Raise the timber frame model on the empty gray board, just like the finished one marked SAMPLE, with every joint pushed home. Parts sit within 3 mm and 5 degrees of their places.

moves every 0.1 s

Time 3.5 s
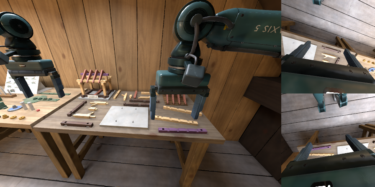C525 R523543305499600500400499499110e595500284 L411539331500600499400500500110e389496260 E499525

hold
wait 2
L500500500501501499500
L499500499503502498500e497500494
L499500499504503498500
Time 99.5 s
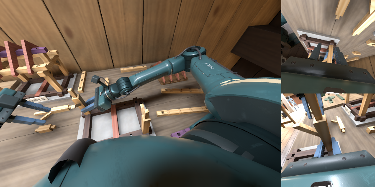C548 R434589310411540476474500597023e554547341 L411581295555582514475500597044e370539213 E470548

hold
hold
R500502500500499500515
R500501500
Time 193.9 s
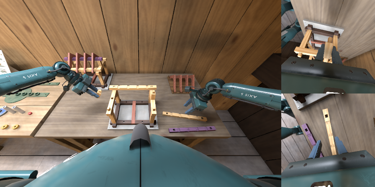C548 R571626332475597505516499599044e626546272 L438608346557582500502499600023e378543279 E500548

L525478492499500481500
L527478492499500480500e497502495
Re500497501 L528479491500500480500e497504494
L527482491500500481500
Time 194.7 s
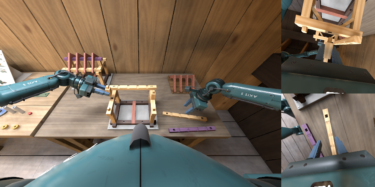C548 R571626332475597505516499599044e626545272 L459595339590544499501500600023e376550276 E500548

hold
hold
L500500500500500500500
hold
L500501500
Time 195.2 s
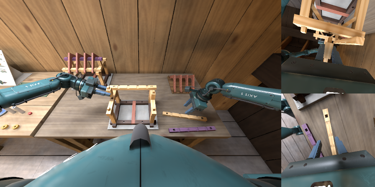C548 R571626332475597505516499599044e626545272 L459596339591541499501500600023e377551276 E500548

L501503499
L502506498499500500500
L501510498
L500512500
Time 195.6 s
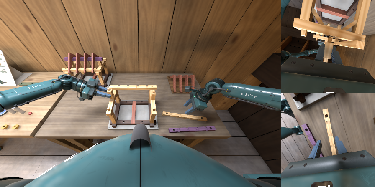C548 R571626332475597505516499599044e626545272 L460599338591541499501501600023e377552276 E500548

L501513500
L501512500
L500510500
L500506500
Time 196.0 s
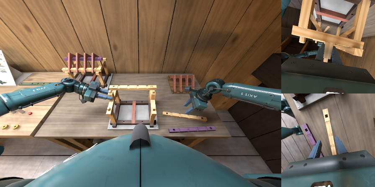C548 R571626332475597505516499599044e626545272 L460603339591541499501501600023e378554277 E500548

L500503500
hold
hold
L500502500500500500515
L500501500
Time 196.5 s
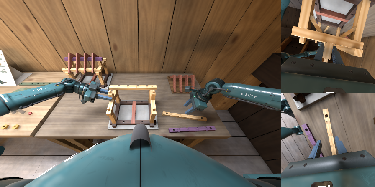C548 R571626332475597505516499599044e626545272 L460604339591540499501501600031e378554277 E500548

hold
hold
hold
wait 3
R503504500 L495497500
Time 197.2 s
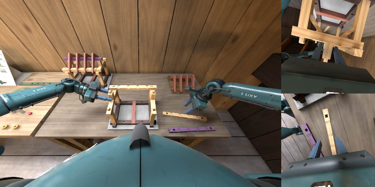C548 R571626332475597505516499599044e626545272 L460604339591540499501501600038e378554277 E500548

R507510501 L488495500
R511519502 L477491500
R513525503 L468488499
R510523502 L466494497
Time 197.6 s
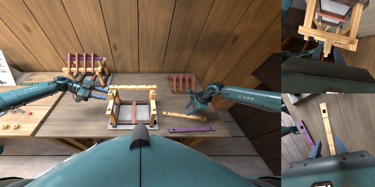C548 R575634333475597505516499599044e625548272 L451600338591541499501500600038e375552273 E500548

R504516501 L469505494
R501507501 L472521491
L475534489
R500500500 L481542489
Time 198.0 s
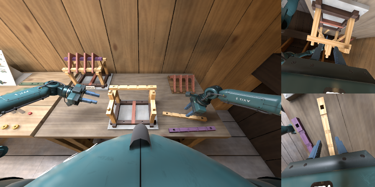C548 R576638333475597505515499599044e625549273 L439606336591541499501500600038e374554269 E500548

L487542491
L493532494
L498519497
L500508500
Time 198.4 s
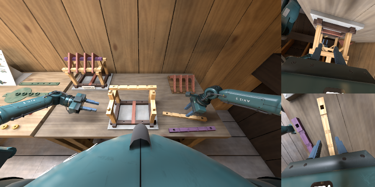C548 R576638333475597505516499599044e625549273 L435621332592540499501501600038e376559270 E500548

hold
hold
hold
R498507501
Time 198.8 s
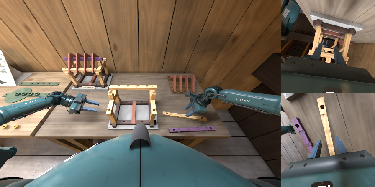C548 R576638333475597505516499599044e625549273 L435622332591540499501501600038e376559270 E500548

R496515501500501501500
R494523501
R492528502499500500500
R493526502499500500500
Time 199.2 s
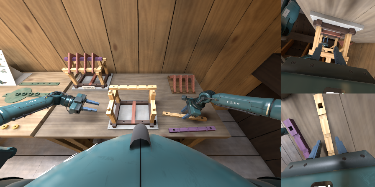C548 R573649334474596504516501599044e621554276 L435622332591540499501501600038e376559270 E500548

R495518501500500500460
R497509500500500500460
R499503500500500500460
R500501500500500500465
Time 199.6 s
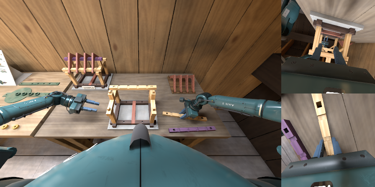C548 R572652334474596504516501599026e619557278 L435622332591540499501501600038e376559270 E500548

hold
hold
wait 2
R500496500
R500488500
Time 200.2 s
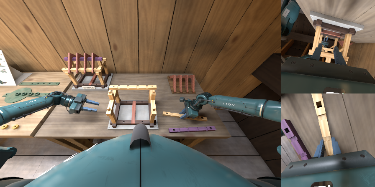C548 R572651334474596504516501599023e620556278 L435622332591540499501501600038e376559270 E500548

R500474501e507485496
R499461500e510481492
R498451499500499500500e511478490
R496448499500498500500
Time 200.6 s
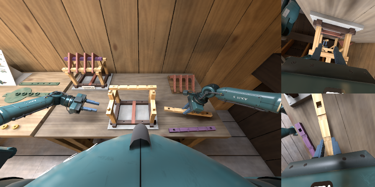C548 R572633334474596504515500599023e624549275 L435622332591540499501501600038e376559270 E500548

R494447499500498500500
R491447499
R489448498500498500500
R487449498
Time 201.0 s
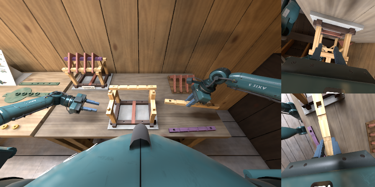C548 R568610333474596504513499599023e626542272 L435622332591540499501501600038e376559270 E500548

R483450498499498500500
R478452497499498500500e497485508
R473453496500498500500e493484512
R469456495500498500500e491485515
